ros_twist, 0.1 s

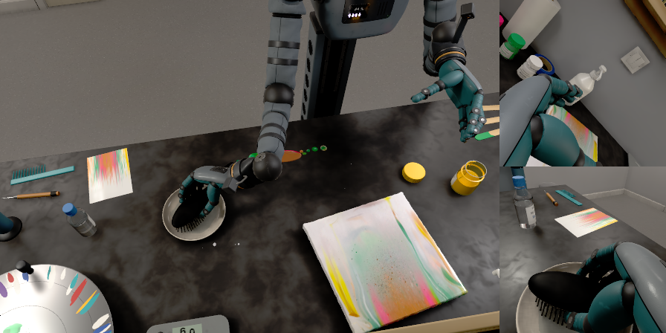R 452 -486 38, 30 -51 -81, -73 -66 15, 38, tips 16 20 124, 21 77 126, 4 69 126, -12 66 122, -28 69 109. L 453 45 255, 61 -79 -12, -78 -62 9, 96, tips 15 12 123, 21 -106 124, 4 -106 125, -13 -107 122, -28 -104 102. Camera 903 -380 841, -56 4 -83, 14 99 -5

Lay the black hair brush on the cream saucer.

right_twist: {linear: {x: 0.000, y: 0.000, z: 0.000}, angular: {x: 0.00, y: 0.00, z: 0.00}}
right_gripper: {position: 0.040}
right_thumb: {thumb_x: -0.005, thumb_y: -0.010, thumb_z: 0.000}
right_index: {index_x: -0.001, index_y: 0.013, index_z: 0.000}
right_middle: {middle_x: 0.003, middle_y: 0.013, middle_z: -0.001}
right_ring: {ring_x: 0.000, ring_y: 0.000, ring_z: 0.000}
right_little: {little_x: -0.001, little_y: 0.013, little_z: 0.000}
left_twist: {linear: {x: 0.000, y: 0.000, z: 0.000}, angular: {x: 0.00, y: 0.00, z: 0.00}}
left_gripper: {position: 0.096}
left_thumb: {thumb_x: 0.000, thumb_y: 0.000, thumb_z: 0.000}
left_index: {index_x: 0.000, index_y: 0.000, index_z: 0.000}
left_middle: {middle_x: 0.000, middle_y: 0.000, middle_z: 0.000}
left_ring: {ring_x: 0.000, ring_y: 0.000, ring_z: 0.000}
left_little: {little_x: 0.000, little_y: 0.000, little_z: 0.000}
